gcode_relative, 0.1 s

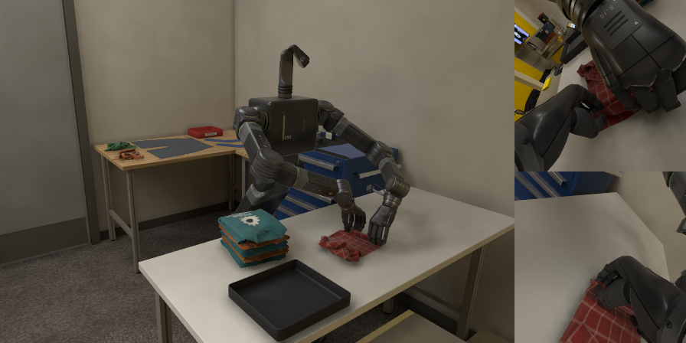R 400 20 814, 0 0 -100, -18 98 0, 0, tips 16 47 120, 21 60 124, 4 61 124, -12 61 122, -28 64 110. L 517 38 813, 1 -3 -100, -18 98 -3, 1, tips 17 -44 120, 21 -59 124, 4 -62 123, -13 -61 121, -28 -63 109. Base. Camera 1322 -1121 1482, -77 57 -29, 59 81 2

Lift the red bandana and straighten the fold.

T1 G91 G1 X0.1 Y-1.4 Z0.2 A0.0 B0.0 C0.0 S0.1
T1 M100 (thumb) 0.0 1.1 -0.7
T1 M100 (index) -0.7 -2.0 -0.5
T1 M100 (middle) 1.0 -1.9 -0.6
T1 M100 (ring) 0.0 -1.0 0.0
T2 G91 G1 X0.0 Y-0.9 Z0.1 A0.0 B0.0 C0.0 S0.3
